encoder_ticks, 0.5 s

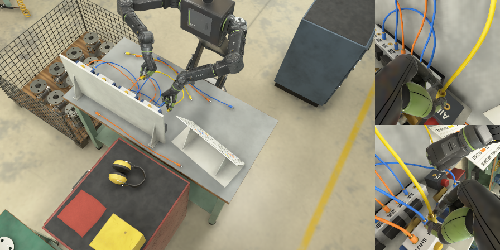R joints 99 35 -90 100 77 -60 -40, 568 -82 1083, 66 -25 -71, -1 94 -34, 3, tips 19 33 124, 16 57 126, 7 45 62, -10 43 56, -22 42 50. L joints 103 26 -124 94 69 -37 -34, 584 105 930, 67 33 -66, 6 87 50, 2, tips 13 -35 124, 17 -58 126, 6 -45 63, -10 -43 56, -22 -42 50. Torso joints 443. Base. Camera 1390 687 2550, -42 -23 -88, -54 84 3
3178,2448,1024,3188,2919,1364,1588,3,19,33,124,16,57,126,7,45,62,-10,43,56,-22,42,50,3223,2345,636,3120,2834,1631,1666,2,13,-35,124,17,-58,126,6,-45,63,-10,-43,56,-22,-42,50,443,0,0,2048

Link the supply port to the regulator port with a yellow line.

3174,2369,1032,3100,2932,1363,1558,0,19,46,120,18,43,121,7,45,62,-10,43,55,-22,42,50,3179,2304,644,2992,2911,1663,1555,0,17,-55,117,20,-36,117,6,-45,63,-10,-42,56,-22,-42,50,443,0,0,2048
